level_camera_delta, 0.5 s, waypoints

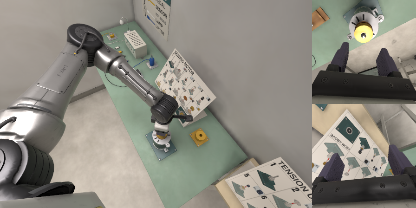R 479 623 -311, 12 98 13, -99 13 -2, 94. L 30 614 227, 0 100 0, -22 0 -98, 60. Base. Head 45 61. Camera 1732, 0 88 48, 100 0 0

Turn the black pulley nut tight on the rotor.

R500500500 L500465500500500500500 B500500500
